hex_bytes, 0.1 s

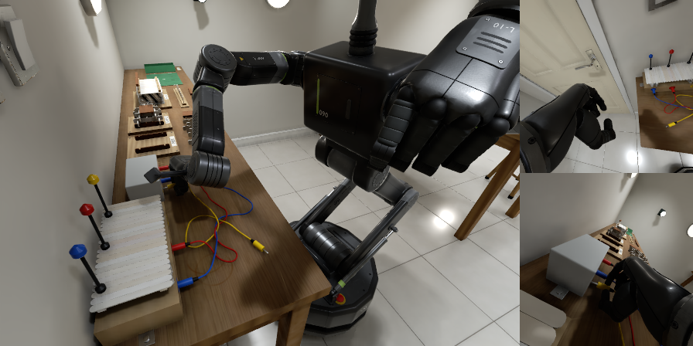R -220 428 545, -35 91 20, -40 -34 85, 1, tips 17 35 106, 19 57 108, 7 44 65, -10 43 57, -22 41 53. L 131 137 222, -17 97 15, 65 0 76, 8, tips 17 -30 107, 18 -63 108, 6 -43 74, -10 -40 66, -21 -39 60. Base. Camera 450, 1 57 82, 100 -2 0

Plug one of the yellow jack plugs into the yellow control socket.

804800802800800800FE780180D7F98027F47FA8008007F28008008007FC8007F0800800800800800800E8F800800800800800800800800800800800800800800800800800800
